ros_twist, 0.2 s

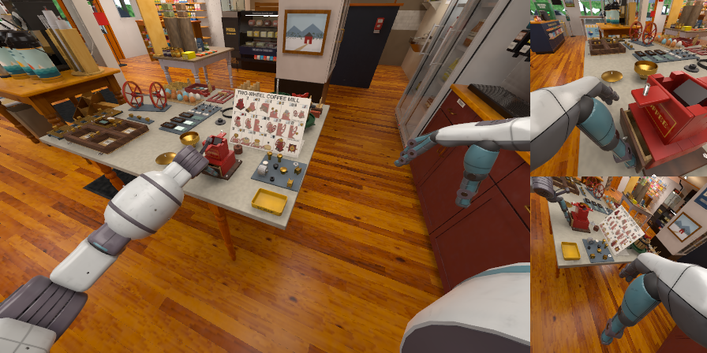R 336 -500 305, 0 0 -100, 100 0 0, 119, tips 21 -14 152, 30 130 154, 6 130 155. L 875 14 59, 37 -36 -86, -70 -71 0, 119, tips 21 14 152, 34 -130 154, 9 -130 154. Base. Head -22 44. Camera 206 -31 594, 67 -27 -69, -37 -93 0

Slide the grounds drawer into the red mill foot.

right_twist: {linear: {x: 0.000, y: 0.000, z: 0.000}, angular: {x: 0.00, y: 0.00, z: 0.00}}
right_gripper: {position: 0.119}
right_thumb: {thumb_x: 0.000, thumb_y: 0.000, thumb_z: 0.000}
right_index: {index_x: 0.000, index_y: 0.000, index_z: 0.000}
right_middle: {middle_x: 0.000, middle_y: 0.000, middle_z: 0.000}
left_twist: {linear: {x: 0.002, y: -0.002, z: 0.001}, angular: {x: 0.00, y: 0.00, z: 0.00}}
left_gripper: {position: 0.119}
left_thumb: {thumb_x: 0.000, thumb_y: 0.000, thumb_z: 0.000}
left_index: {index_x: 0.000, index_y: 0.000, index_z: 0.000}
left_middle: {middle_x: 0.000, middle_y: 0.000, middle_z: 0.000}
cmd_vel: {linear: {x: 0.000, y: 0.000}, angular: {z: 0.00}}
head: {pan: 0.00, tilt: 0.00}
